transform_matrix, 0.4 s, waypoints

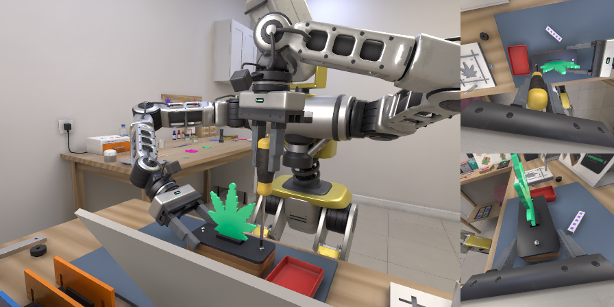R 427 -51 44, -4 87 -50, 100 5 0, 76. L 420 76 216, 0 -1 -100, -32 -95 1, 29. Base. Camera 839 275 314, -82 -54 -18, -55 83 3
right matrix: -0.028 0.999 -0.040 0.427 0.498 0.048 0.866 -0.051 0.867 0.004 -0.498 0.044; gripper: 0.076
left matrix: 0.947 -0.321 0.005 0.420 -0.321 -0.947 -0.009 0.076 0.007 0.007 -1.000 0.216; gripper: 0.029
base: 0.000 0.000 0.000

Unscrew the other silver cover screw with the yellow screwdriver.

right matrix: -0.025 0.999 -0.037 0.427 0.495 0.044 0.868 -0.050 0.868 0.003 -0.496 0.044; gripper: 0.066
left matrix: 0.988 0.157 0.009 0.420 0.157 -0.988 0.000 0.076 0.009 0.002 -1.000 0.210; gripper: 0.019
